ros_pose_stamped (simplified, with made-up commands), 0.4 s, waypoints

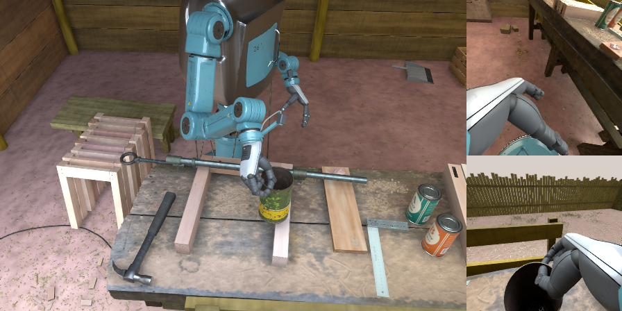R 494 -537 208, 65 -1 -76, -1 -100 0, 0, tips 17 37 106, 19 51 108, 7 44 63. L 276 42 -17, 2 -75 -66, -80 -41 43, 96, tips 15 12 123, 21 -106 124, 4 -106 125. Camera 771 -1095 931, -41 59 -69, 82 57 0
right_pose: {position: {x: 0.4942, y: -0.5366, z: 0.2081}, orientation: {x: 0.939, y: -0.006, z: 0.344, w: 0.001}}
right_gripper: {position: 0.0000}
right_thumb: {thumb_x: 0.0173, thumb_y: 0.0373, thumb_z: 0.1062}
right_index: {index_x: 0.0192, index_y: 0.0509, index_z: 0.1080}
right_middle: {middle_x: 0.0066, middle_y: 0.0440, middle_z: 0.0630}
left_pose: {position: {x: 0.2761, y: 0.0419, z: -0.0174}, orientation: {x: 0.817, y: -0.405, z: 0.193, w: 0.361}}
left_gripper: {position: 0.0960}
left_thumb: {thumb_x: 0.0151, thumb_y: 0.0119, thumb_z: 0.1231}
left_index: {index_x: 0.0212, index_y: -0.1056, index_z: 0.1243}
left_middle: {middle_x: 0.0041, middle_y: -0.1061, middle_z: 0.1253}

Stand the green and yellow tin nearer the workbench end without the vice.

right_pose: {position: {x: 0.4336, y: -0.5952, z: 0.1926}, orientation: {x: 0.938, y: 0.033, z: 0.344, w: -0.015}}
right_gripper: {position: 0.0001}
right_thumb: {thumb_x: 0.0196, thumb_y: 0.0523, thumb_z: 0.0974}
right_index: {index_x: 0.0225, index_y: 0.0373, index_z: 0.0980}
right_middle: {middle_x: 0.0066, middle_y: 0.0440, middle_z: 0.0629}
